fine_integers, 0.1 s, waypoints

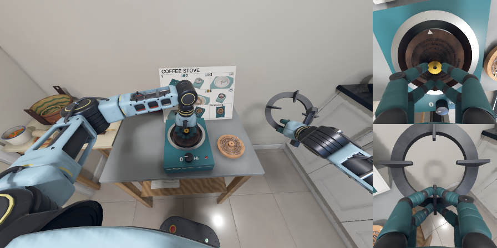R 579 -321 149, 81 -13 -58, -16 -99 0, 0, tips 19 -7 131, 19 8 130, -19 8 130, -19 -7 130. L 473 105 98, 0 0 -100, 16 -99 0, 20, tips 19 18 131, 19 -18 131, -19 -8 127, -19 8 128. Base. Head 14 48. Camera 131 18 559, 65 16 -74, 24 -97 0
57936,-32116,14883,27227,-2176,14058,0,1894,-728,13063,1857,758,13022,-1857,776,13004,-1857,-698,13018,47315,10531,9829,-31299,-2476,10,1983,1872,1779,13118,1857,-1824,13118,-1857,-764,12748,-1857,836,12757,0,0,0,2448,8374

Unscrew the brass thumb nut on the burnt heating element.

57847,-32070,14973,27175,-2172,14145,35,1942,2195,11235,1857,-3621,8336,-1857,-3509,8915,-1857,3561,8983,47615,11963,9873,-30021,9163,17,2947,1858,2395,13125,1857,-2406,13125,-1857,-1538,12911,-1857,1560,12921,-3,-3,-1,2341,8267
